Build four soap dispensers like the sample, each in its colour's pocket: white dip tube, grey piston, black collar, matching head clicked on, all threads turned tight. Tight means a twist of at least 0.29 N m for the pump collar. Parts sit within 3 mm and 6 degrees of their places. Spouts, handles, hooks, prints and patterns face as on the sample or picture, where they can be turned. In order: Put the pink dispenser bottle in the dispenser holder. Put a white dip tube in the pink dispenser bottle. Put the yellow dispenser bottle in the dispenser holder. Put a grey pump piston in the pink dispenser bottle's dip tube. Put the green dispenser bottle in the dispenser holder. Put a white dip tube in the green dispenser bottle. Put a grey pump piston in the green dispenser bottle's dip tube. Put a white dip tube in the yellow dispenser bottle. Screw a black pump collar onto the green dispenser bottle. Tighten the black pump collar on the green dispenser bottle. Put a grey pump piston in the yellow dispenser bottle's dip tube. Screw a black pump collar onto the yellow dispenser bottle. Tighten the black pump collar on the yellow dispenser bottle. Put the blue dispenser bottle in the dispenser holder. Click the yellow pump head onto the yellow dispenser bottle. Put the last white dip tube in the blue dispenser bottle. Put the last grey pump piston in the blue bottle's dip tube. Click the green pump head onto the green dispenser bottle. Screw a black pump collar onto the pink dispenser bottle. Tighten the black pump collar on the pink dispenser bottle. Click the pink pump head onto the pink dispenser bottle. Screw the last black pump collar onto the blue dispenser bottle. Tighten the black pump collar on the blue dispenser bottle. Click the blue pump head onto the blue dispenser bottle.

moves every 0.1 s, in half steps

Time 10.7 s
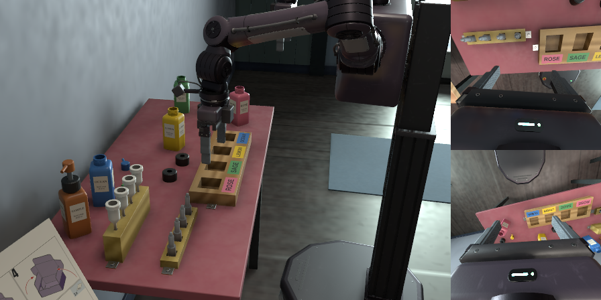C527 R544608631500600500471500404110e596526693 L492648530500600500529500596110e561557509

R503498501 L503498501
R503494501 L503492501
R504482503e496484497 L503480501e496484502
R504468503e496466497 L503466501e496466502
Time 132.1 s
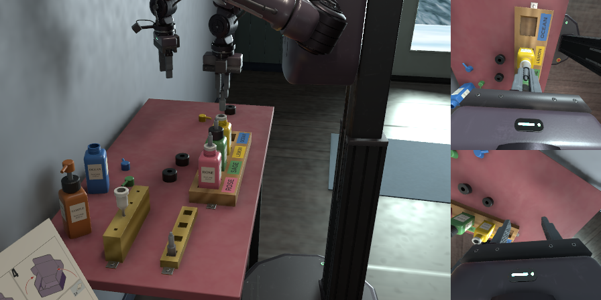C527 R452636646500600500464500593066e505539691 L497642611500600500599500484011e485543544

hold
hold
hold
hold
L499504487
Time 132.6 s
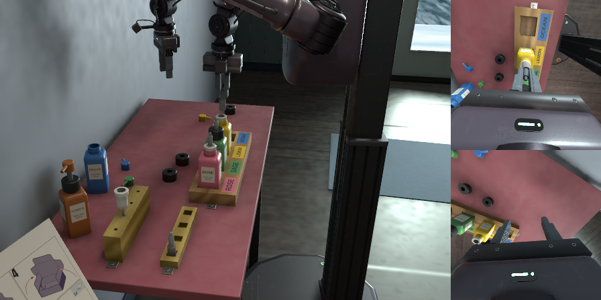C527 R452636646500600500464500593066e506539691 L497642611500600500599500484011e485543544

L499508478
L500510482
L500510491
L501514497
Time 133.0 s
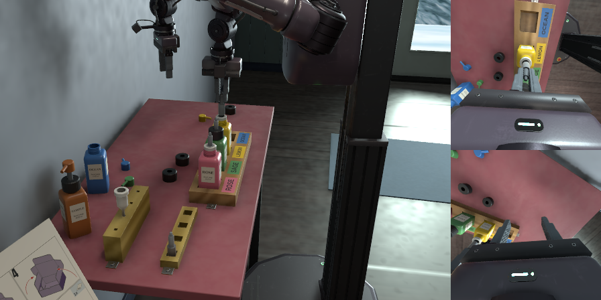C527 R452636646500600500464500593066e506539691 L497645608500600500599500484011e484544542

L502520499
L502522499
L502524499
L502526499
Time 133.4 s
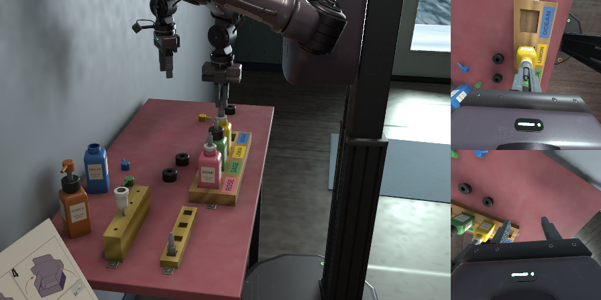C527 R452636646500600500464500593066e506539691 L497649608500600500599500484011e483547543

L504526498
L504526498
L502524499
L502516499
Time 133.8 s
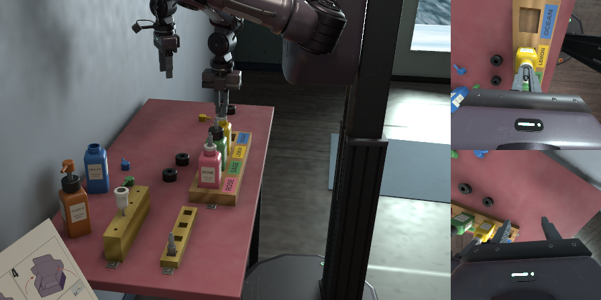C527 R452636646500600500464500593066e506539691 L497654608500600500599500484011e482550544

hold
hold
L502498499
hold
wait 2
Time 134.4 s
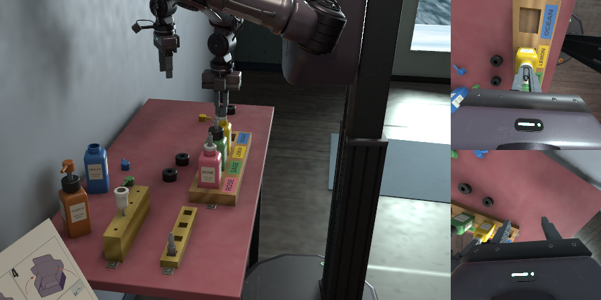C527 R452636646500600500464500593066e506539691 L497654608500600500599500484011e482551544

L503498496500500500518
hold
hold
L502500499
hold
